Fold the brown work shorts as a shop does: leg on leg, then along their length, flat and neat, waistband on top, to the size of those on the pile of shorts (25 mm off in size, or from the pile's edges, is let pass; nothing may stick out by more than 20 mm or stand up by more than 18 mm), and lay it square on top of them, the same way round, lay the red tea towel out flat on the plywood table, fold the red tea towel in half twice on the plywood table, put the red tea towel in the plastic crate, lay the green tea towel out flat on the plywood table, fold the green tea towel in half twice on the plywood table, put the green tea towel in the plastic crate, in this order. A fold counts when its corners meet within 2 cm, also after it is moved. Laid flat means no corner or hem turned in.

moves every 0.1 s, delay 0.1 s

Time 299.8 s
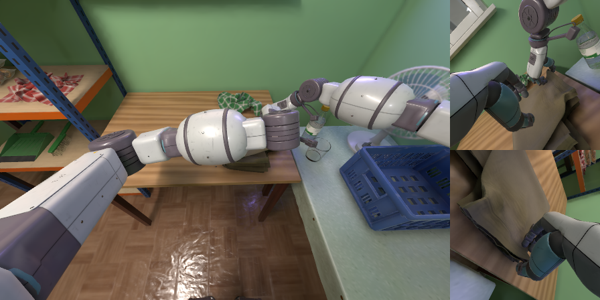C551 R565637408516586547402518502038t521529653i529590654m506586654e641556294 L537610359493595530485529405041t522473653i530412655m506411654e423591316 E500552

R513502501500500494500t501518496i500487498m500495499 L463496498496510495500e445496481
R512499501500500495500t502519495i500485497m500494498 L462498497497513499500e444491481
R510492500500500496500t501511497i500490498m500496499 L460497498498514500500e443487479
R507480500t500501500i501497500m500498500 L459496497498514501500e443483477
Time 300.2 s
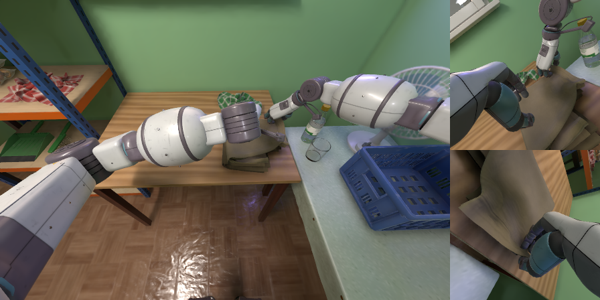C551 R569637408522585548403524502014t523547650i529582653m506582653e641554294 L522609357505597524476525406041t522473653i530412655m506411654e401591308 E500552

R502469500t499494502i501501501m500500501 L457496497498514501500e443480473
R496460500500500501500t499493503i500502501 L455497497498514501500e444477470
R490458500500500502500t499494503 L453498497497514501500
R486460500500500503500t499488503i500503501m500503501 L452498498497515501500
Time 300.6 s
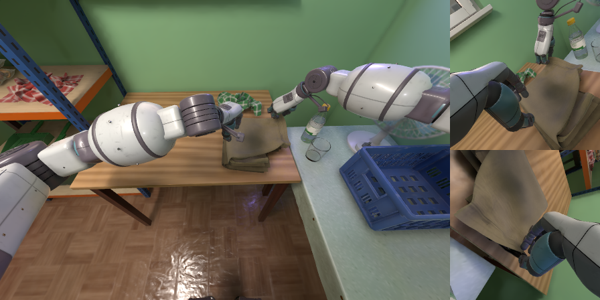C551 R571626408523585548403525502015t522545651i530580653m506581653e643549293 L505607356508597521458522412041t522473653i530412655m506411654e378583298 E500552

R484463500499500504500t499487501i500505501m500505501e499486503 L451498498497514500500
R483468499499500505500t500490501 L453499499498513500500
R483473499500500505500t500495500 L457500499498512500500
R487481499500500504500 L466501499498510501500
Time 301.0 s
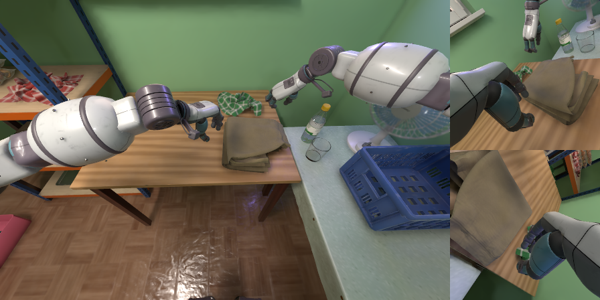C551 R564611408518586548402520502032t521532653i530585654m506585654e643544294 L486607354511598516441520421041t522473653i530412655m506411654e358573282 E500552

R493486501500500503500 L475500500498507501500e481482482
R497493501 L487500500
hold
hold
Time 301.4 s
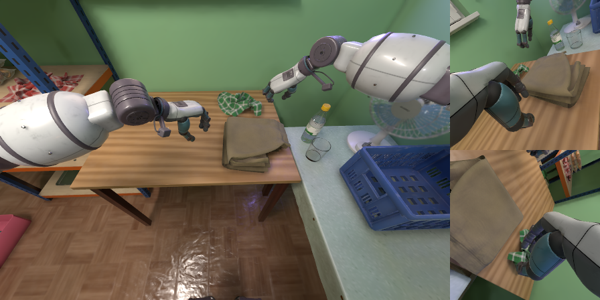C551 R560604407515587548401516502034t521531653i530585654m506586654e643543294 L476606354511598514433518428041t522473653i530412655m506411654e350566274 E500552

L500500501500500500500
hold
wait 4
L501500500t500501500i500499500m500499500
L504500502500498500500t500504500i500496500m500496500
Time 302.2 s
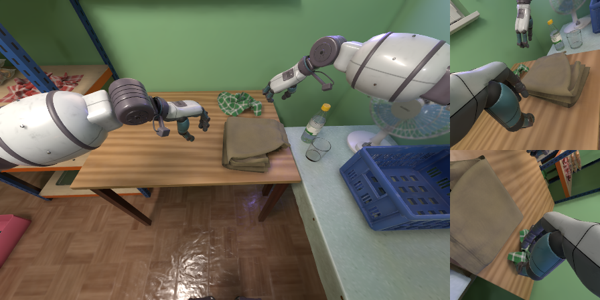C551 R560604407515587548401515502034t521530653i530585654m506586654e643543294 L475607354511598513433518428041t522473653i530412655m506411654e350566274 E500552

L509500505499496500500t500507500i500492500m500493500
L514501508498493500500t500510500i500490500m500490500
L518501510498492501500t500511500i500489500m500489500
L519502510499491501500t500511500i500489500m500489500
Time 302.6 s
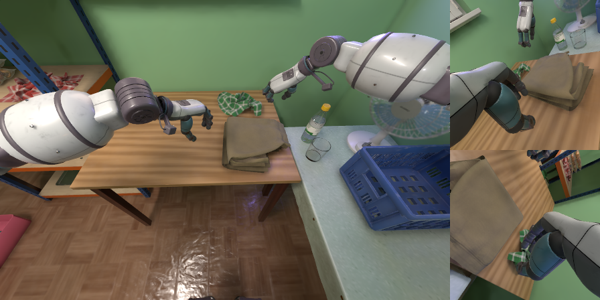C551 R560604407515587548401516502034t521530653i530585654m506586654e643543294 L479607356511599512437516424055t522479653i530404655m506404654e353568278 E500552

L519502510499491501500t500511500i500489500m500489500
L518503510498491501500t500511500i500490500m500489500
L518503510498491501500t500511500i500490500m500489500
L518505510499491501500t500511500i500490500m500490500
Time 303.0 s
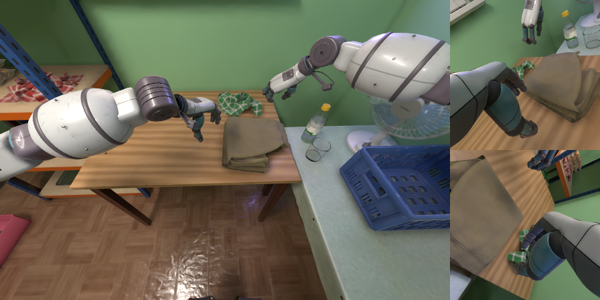C551 R560604407515587548401516502034t521530653i530585654m506586654e643543294 L486608360508599511447514416083t521493653i530390655m505390654e361573287 E500552

L517505510499491501500t500511500i500489500m500490500e522506520
L517505510499491501500t500511499i500493500m500490500
L516505510498491501500t500509499i500491499m500490500
L516507509498492501500t500506499
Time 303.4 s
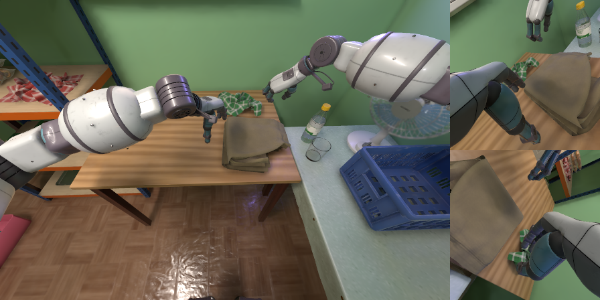C551 R560604407515587548401516502034t521530653i530585654m506586654e643543294 L493609364506599509458511410112t521508653i530376655m505376655e370576295 E500552

L516506510499491501500
L516507509499491501500
L515507509498491501500
L514507510498491501500
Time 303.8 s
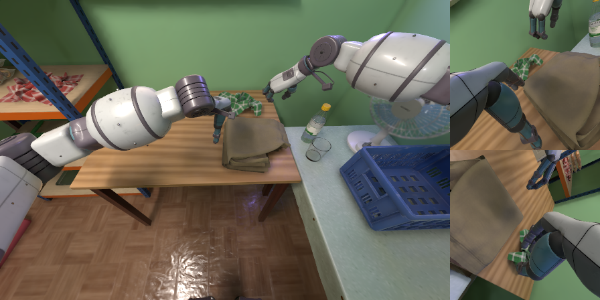C551 R560604407515587548401516502034t521530653i530585654m506586654e643543294 L499612368504600507470508405119t521514652i530372654m505370655e380579301 E500552

L515507510499491501500
L515508509499491501500
L514508509499492501500e523503512
L513509509498493501500
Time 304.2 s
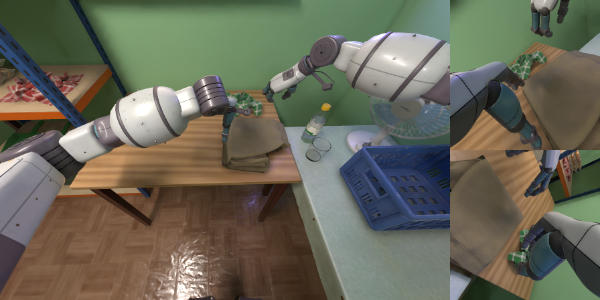C551 R560604407515587548401516502034t521530653i530585654m506586654e643543294 L505615371502600505482505402119t521514652i530372654m505370655e390583307 E500552

L513510509499494501500
L513512508499494500500
L512513508499494500500
L511514509499495500500
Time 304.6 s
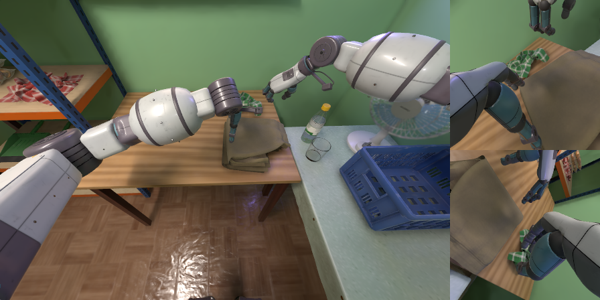C551 R560604407515587548401516502034t521530653i530585654m506586654e643543294 L510619375501600502491502400119t521514652i530372654m505370655e398584310 E500552

L511515508500495500500
L510516507500495500500
L509515506499496500500
L507512505499497501500e511502503
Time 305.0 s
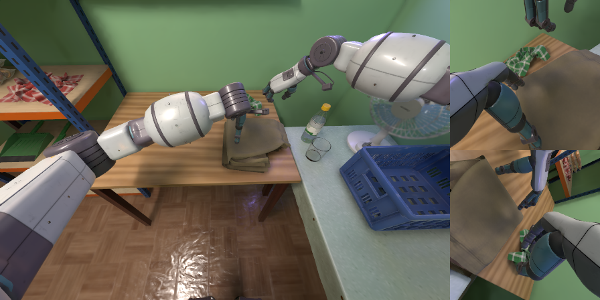C551 R560604407515587548401516502034t521530653i530585654m506586654e643543294 L515625378501600501499501400119t521514652i530372654m505370655e405588312 E500552

L505508504500497501500e507500503
L503504502
hold
hold
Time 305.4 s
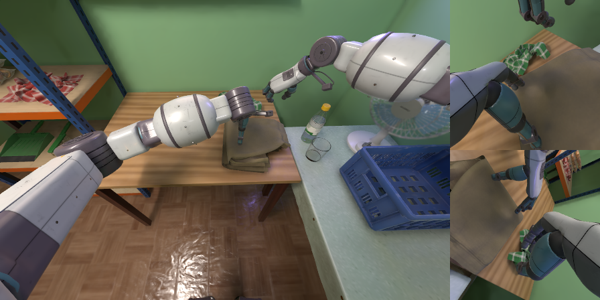C551 R560604407515587548401516502034t521530653i530585654m506586654e643543294 L517629380500600500503500400119t521514652i530372654m505370655e409589313 E500552

hold
hold
L500502500
L500504500
L500505500
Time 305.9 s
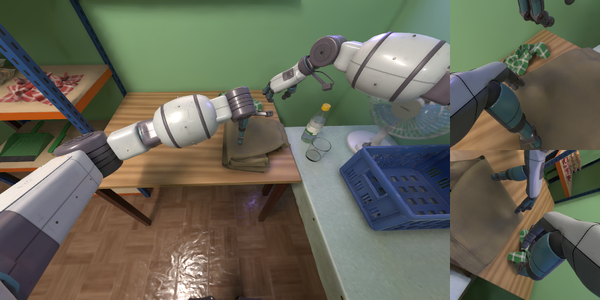C551 R560604407515587548401515502034t521530653i530585654m506586654e643543294 L517629380500600500503500400119t521514652i530372654m505370655e409589313 E500552

L500505500
L500505500
L500505500
L500504500
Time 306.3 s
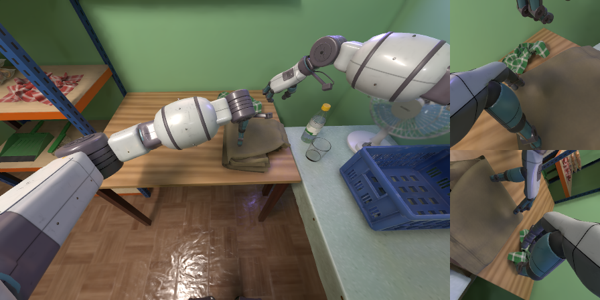C551 R560604407515587548401515502034t521530653i530585654m506586654e643543294 L517631380500600500503500400119t521514652i530372654m505370655e409590312 E500552

L500505500
L500505500
L500506500
L500505500
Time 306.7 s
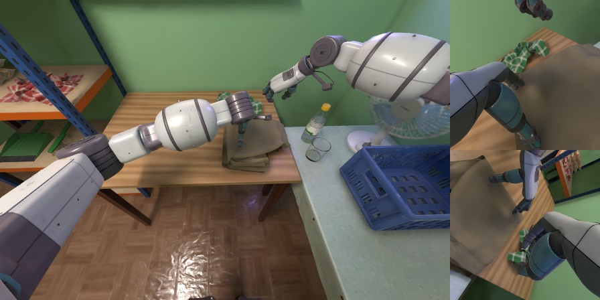C551 R560604407515587548401515502034t521530653i530585654m506586654e643543294 L517633380500600500503500400119t521514652i530372654m505370655e409591312 E500552

L500505500
L500505500
L500505500
L500505500
